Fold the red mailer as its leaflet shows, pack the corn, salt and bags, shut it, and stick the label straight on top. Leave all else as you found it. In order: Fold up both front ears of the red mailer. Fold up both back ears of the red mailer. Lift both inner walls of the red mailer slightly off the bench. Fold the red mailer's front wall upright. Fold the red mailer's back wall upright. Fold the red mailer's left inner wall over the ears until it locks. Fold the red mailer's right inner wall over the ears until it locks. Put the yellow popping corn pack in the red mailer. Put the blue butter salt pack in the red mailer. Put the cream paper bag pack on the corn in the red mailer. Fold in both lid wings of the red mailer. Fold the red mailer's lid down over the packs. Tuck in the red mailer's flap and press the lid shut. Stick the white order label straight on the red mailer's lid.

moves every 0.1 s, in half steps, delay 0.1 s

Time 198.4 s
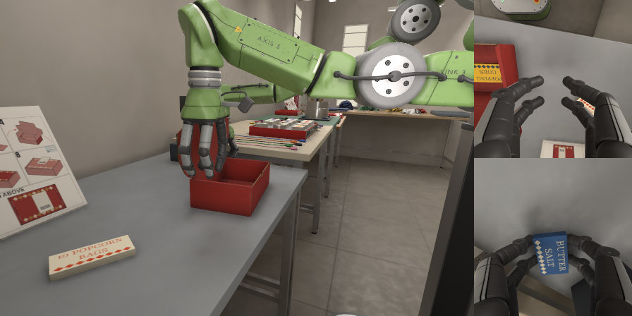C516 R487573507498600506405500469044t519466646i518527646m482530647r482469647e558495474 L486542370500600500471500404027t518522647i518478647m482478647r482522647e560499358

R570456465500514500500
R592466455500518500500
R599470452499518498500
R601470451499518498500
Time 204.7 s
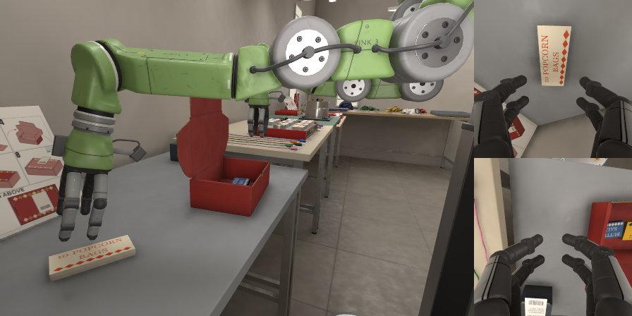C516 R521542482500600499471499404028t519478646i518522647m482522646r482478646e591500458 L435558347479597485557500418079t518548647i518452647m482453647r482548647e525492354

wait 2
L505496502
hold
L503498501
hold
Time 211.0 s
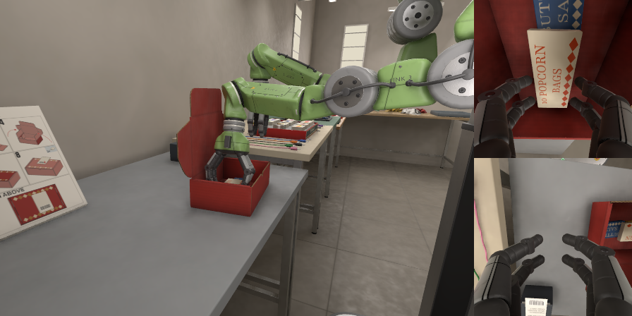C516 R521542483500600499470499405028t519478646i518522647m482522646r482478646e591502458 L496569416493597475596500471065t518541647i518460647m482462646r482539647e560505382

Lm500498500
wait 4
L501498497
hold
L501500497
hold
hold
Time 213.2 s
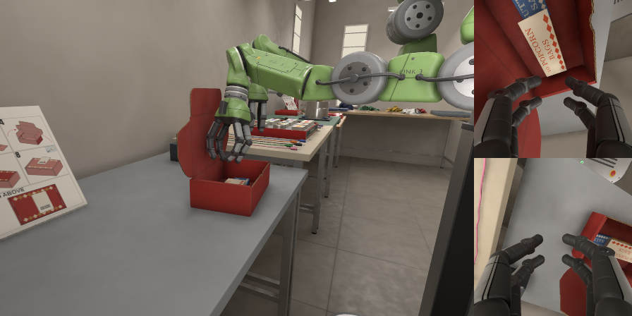C516 R517536478496600505509505401028t519478646i518522647m482522646r482478646e589502456 L494547412485595474575493434033t518525646i518475646m482475646r482525646e562499380

R491478484505462502500e498492495 L496482486494540496500t500495499i500508498m500507498r500493499
R493482485505464502500e499488494 L498484486494540496500t500500501i500501500m500501500r500500501
R493480484505464502500 L499486487494540496500t500497499i500505499m500506499r500495499
R491480484506464504500 L497484488494540496500t500502501i500496502m500496502r500503501
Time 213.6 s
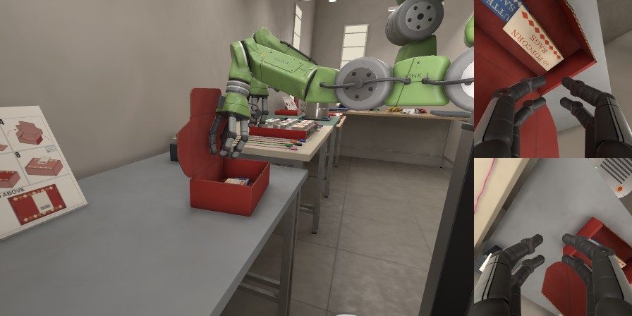C516 R515531475492599507539510408028t519478646i518522647m482522646r482478646e589501455 L493543410480595475549487414023t518520646i518482645m482481645r482520646e565502378

R492478486504464505500 L496484486494538496500
R492480486503462503500 L496484486494538496500i500496501r500503501
R491480484505462502500e496492495 L496484486494540496500
R493480484506464504500 L497484488494540496500
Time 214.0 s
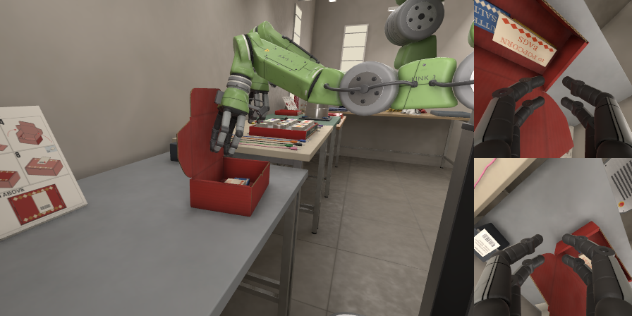C516 R512527472487599508562514423028t519478646i518522647m482522646r482478646e588500454 L492540407475594477521482404027t518521646i518479647m482478647r482522646e566504376

R493480485506464504500 L499484487494540496500
R492480486506464504500 L498484486494540496500
R491478484506464504500 L496484486495540498500
R491478484505462502500e497490497 L496484486494540496500e499516494
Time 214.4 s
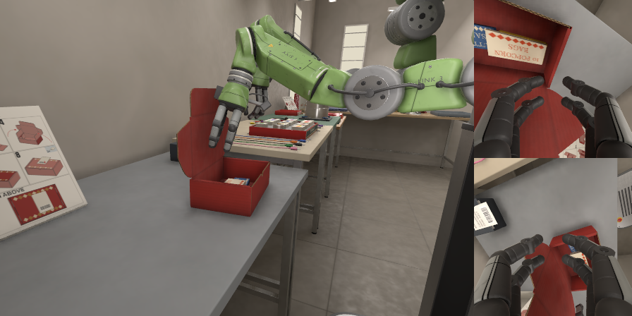C516 R510523470483598508578519440028t519478646i518522647m482522646r482478646e587500453 L491537405472594481495479402027t518521646i518478647m482478647r482522646e567505374

R492480486505462502500 L497484488494540496500
R488480488503466501500 L497482488494540496500
R467482495499476492500 L496484486494540496500
R447484504496486480500 L496484486494540496500
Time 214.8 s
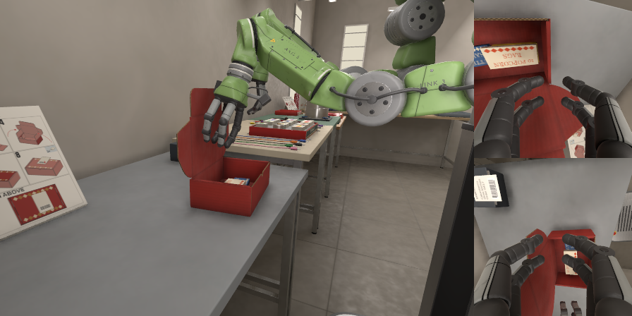C516 R508519467480598507591521464028t519478646i518522647m482522646r482478646e586498453 L490534403470594486465475410027t518521646i518478647m482478647r482522646e567507372

R434484510493494475500 L495486489495536498500
R431486511490498474500 L495486489495532498500
R449488509493500479500e429422516 L498486490494534496500e497502497
R480490504 L499484487494536496500e489504496
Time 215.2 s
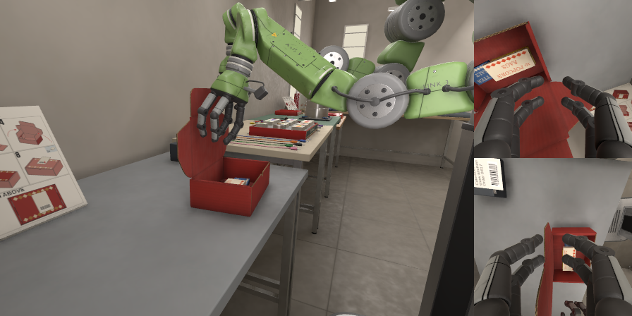C516 R495517468497600501596503471028t519478646i518522647m482522646r482478646e568483456 L489531401468594490442473423027t518521646i518478647m482478647r482522646e566508371

R500494500 L501482487495538498500e491502495
L501482487494540496500e489498494
Re498504501 L497482488494540496500e492486492
L494484487494540496500
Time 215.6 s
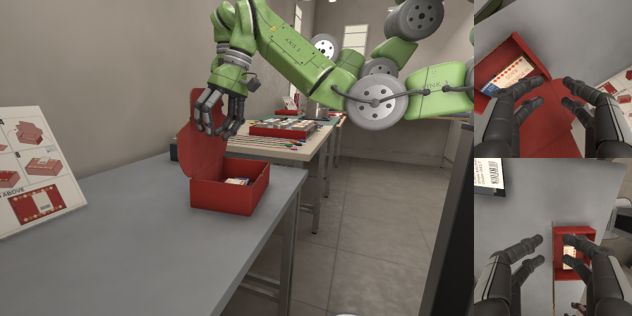C516 R492515469501600500596499471028t519478646i518522647m482522646r482478646e564477457 L488528398469595495422471444027t518521646i518478647m482478647r482522646e565508369

R500502500 L494486487494540496500
L494484487494540496500
L497484488494540496500
L499484487495540498500
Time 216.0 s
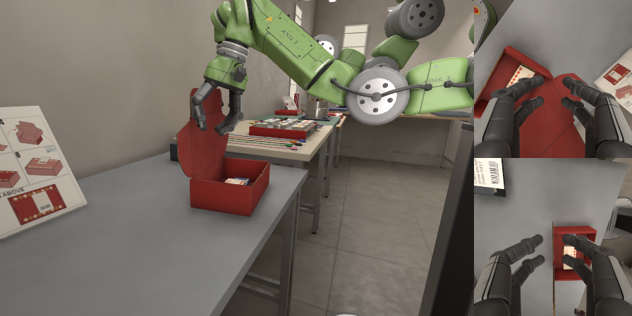C516 R492516469501600500596499470028t519478646i518522647m482522646r482478646e564478457 L486525396471596500408472472027t518521646i518478647m482478647r482522646e563506368

L499482487495540498500
L496482486494540496500
L495484489494540496500
L495484489494538496500
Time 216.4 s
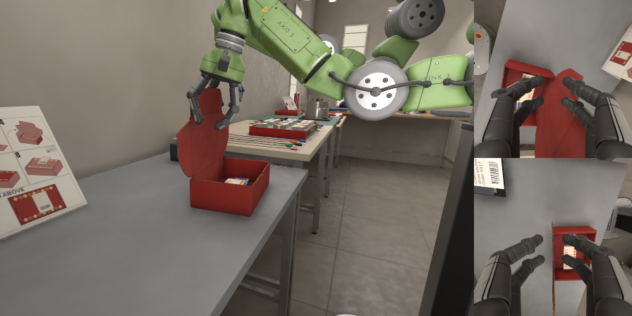C516 R492516469501600500596499470028t519478646i518522647m482522646r482478646e564478457 L485521393475597505403474505027t518521646i518478647m482478647r482522646e560503366

L485484496494534492500
L464484507493524484500
L449484518491514475500
L442486526490506474500
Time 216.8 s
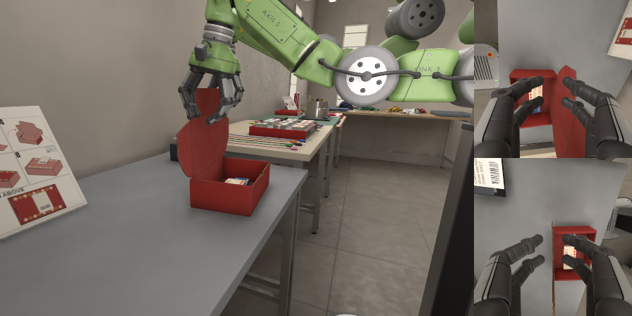C516 R492516468501600500596499470028t519478646i518522647m482522646r482478646e564478457 L481518393483598505405482526027t518521646i518478647m482478647r482522646e554496367

L440486527490500474500
L461488520495500483500
hold
hold
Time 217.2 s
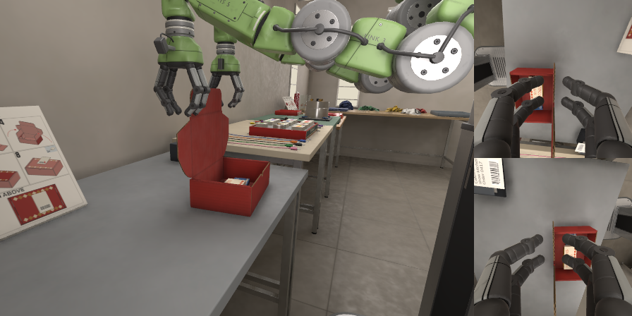C516 R492516469501600500596499470028t519478646i518522647m482522646r482478646e564478457 L470516398502600499405502530027t518521646i518478647m482478647r482522646e538479373

hold
hold
hold
hold
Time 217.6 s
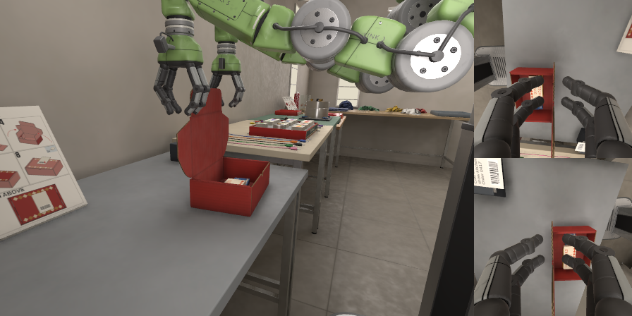C516 R492516468501600500596499470028t519478646i518522647m482522646r482478646e564478457 L470516397501600499405501530027t518521646i518478647m482478647r482522646e538480373

R500500500 L501500502
hold
hold
hold
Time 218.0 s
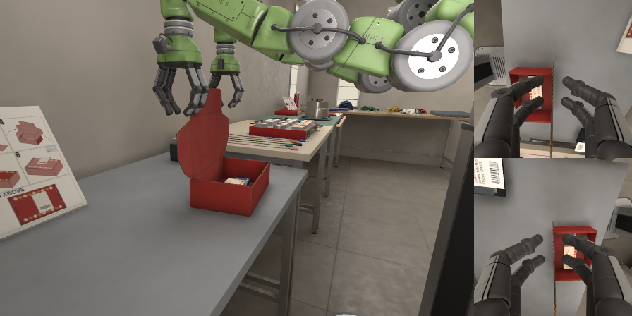C516 R492516469501600500596499470028t519478646i518522647m482522646r482478646e564478457 L470516398501600499405501530027t518521646i518478647m482478647r482522646e538480373

hold
R506530499t500501500i500498500m500498500r500502500 L504530500t500499500i500502500m500502500r500498500
R510558498499502498500t500505499i500493498m500493498r500507498e507538501 L506558499t500495499i500507498m500508498r500493498e502538499
R510564498t500504500i500496500m500496500r500504500e511532500 L505562498499502498500t500497500i500504500m500504500r500496500e507532497
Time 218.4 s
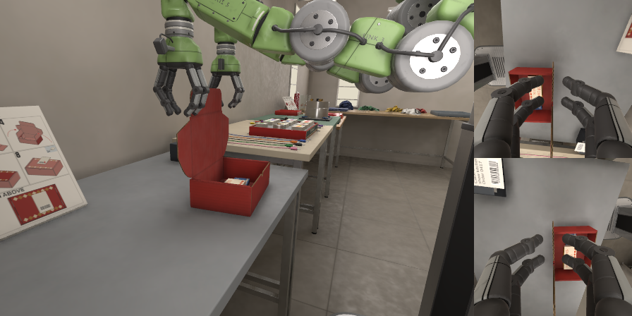C516 R492518469501600500596499471027t519478646i518522647m482522646r482478646e564479457 L470518398501600500404501530027t518521646i518479647m482478647r482522646e538482373

R506548499t500503499i500495499m500496499r500504499e508522499 L504548498t500497499i500505499m500505499r500496499e507520497
R504538498501502502500t500500501i500500501m500501501r500500501e504520500 L505538498500498500500t500500501i500500501m500500501r500501501e505516498
R504528498501504502500t500504501i500497501m500497501r500503501 L505528498501496502500t500497501i500503501m500504501r500497501e505510498
R504514498501506502500t500503501i500497501r500503501 L504514498501494502500t500497501i500503501e504504498
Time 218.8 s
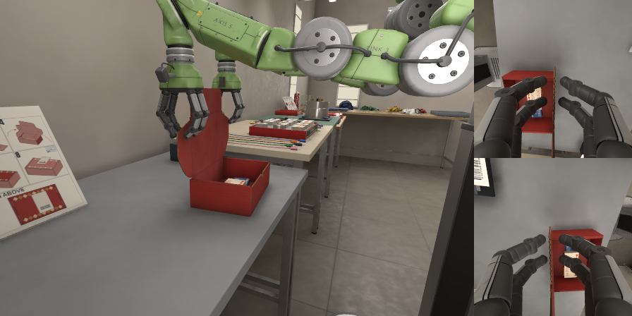C516 R493530468502600499595498469018t519482646i518516646m482517646r482483646e567485456 L471530398502600499405502530018t518518646i518484646m482484646r482517646e540487373

R507504497500510500500t500505500i500495500m500496500r500504500 L505504498500490500500t500495500i500505500m500505500r500496500e500504500
R511500495501520502500t500506500i500494500m500495500r500505500 L510498498501480502500t500494500i500505500m500505500r500495500
R515498493500532504500t500506500i500495500m500495500r500505500 L516498497500468504500t500494500i500505500m500506500r500495500
R520498491500542504500t500500499i500495500m500495500r500505500 L523498497500458504500t500495500i500505500m500506500r500495500
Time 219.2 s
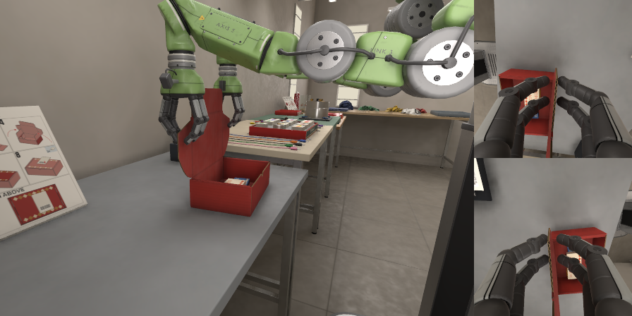C516 R494532468501600500592499461009t519487647i518512647m482514647r482487647e568487456 L471532397501600500402501521009t518513647i518488647m482488647r482514647e541488372

R521498488502550504500i500494500m500495500r500505500 L525498498502450504500t500499500i500506500m500501500r500495500
R520500487501554502500i500495500m500499500r500505500 L524500500502446504500t500500499i500506500m500501499r500495500
R516500486500554500500t500503499i500499499m500498499r500501499 L521500502501446502500r500495500
R512498484498554501500t500509497i500494496m500492496r500506496 L519500504502446499500t500491497i500505497m500510496r500495497
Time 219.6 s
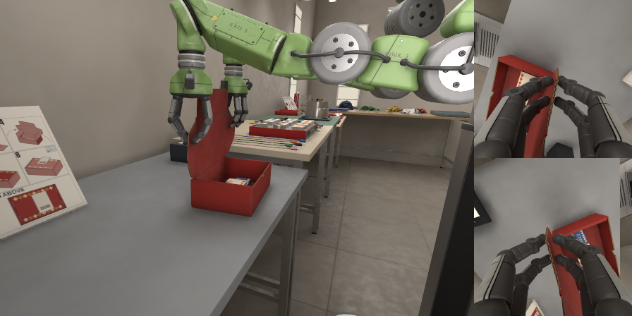C516 R498532466498600501569502428006t519484647i518506647m482511647r482493647e574487454 L476532397498600500402498481003t519514648i518495647m482488648r482507647e548489370

R512498484498554501500t500514495i500489494m500485493r500511494 L518500507502446499500t500485494i500510494m500517493r500490494
R512500482499554503500t500515494i500486493m500482492r500514493e512506492 L521500508503446501500t500482493i500513492m500521491r500486492
R513500479498554505500m500483492e516516491 L524500509504446505500t500485494m500519492
R514500478499554507500 L524500509504446505500i500514492m500517492
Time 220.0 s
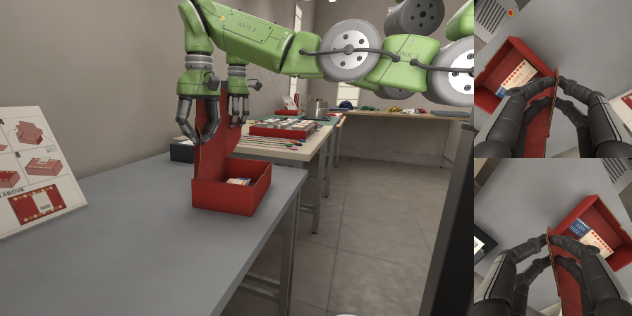C516 R500532463497600501540502408000t519488646i518502644m482509646r482495645e577487453 L479532398497600500414498449000t519511647i518497645m482491647r482506646e551488370

R512500477499554507500m500485493 L522500510506446504500r500486493
R512502477498552510500r500514493 L523502512508446508500r500485492
R512504477497552512500 L523504512509448509500
R514504476498552514500e517506495 L525504513511448510500e531540495
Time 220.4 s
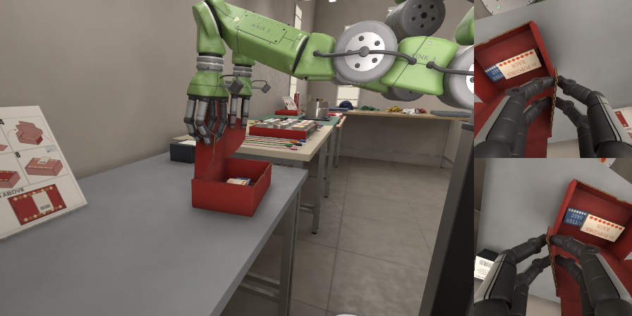C516 R502533459492600502501502400000t519488646i518502644m482508646r482494645e582488451 L484533400492600502442497419000t519510647i518496645m482493647r482506646e557489369

R514506476498550516500 L525508513512452512500
R523516477501534528500r500513494 L531518506515466524500i500514493m500515493r500485493
R532526479508518538500 L539528498515482535500
R544534480511508545500e562544492 L546536490517494543500e606604453
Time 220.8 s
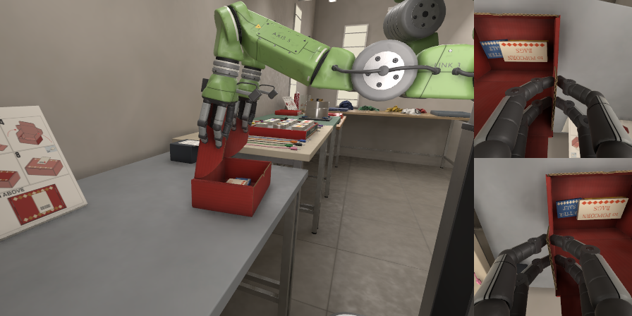C516 R505535455480598506468499405000t519488646i518502644m482508646r482494645e592495448 L488535402480598506472500404000t519509647i518496645m482493646r482507646e567498366

R545540482516502550500 L547542488517500549500
R541548484518498555500 L543550488517502554500
R538552487518498555500 L537554490517502554500
R533554490517498554500 L531556491516500552500
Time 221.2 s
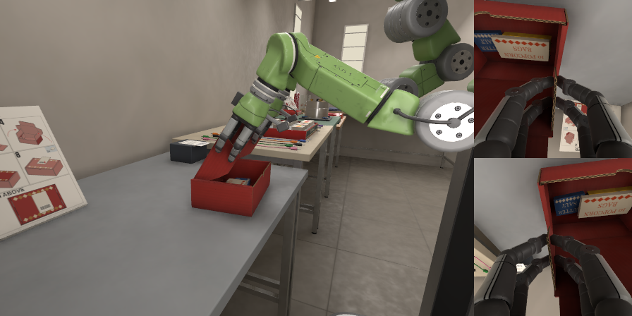C516 R513542452448584517464497407000t519488646i518502644m482507646r482493645e620508447 L496542400447584516475503403000t519509647i518496645m482494646r482507646e592517354

R529552491517498549500t500508497i500490495m500490496r500512495 L528554490514502551500t499490495i500511494m500511495r500488494
R519534494513496534500t500503499i500496498m500496498r500505498 L519538494509502535500t500496498i500504498m500504498r500495498
Rt500499500i500499500m500500499r500499500 Lt500501500i500499500m500501500r500501500
R501504497t500498500i500500499m500501500r500499500 L503506501t500501500i500499500m500499500r500502500
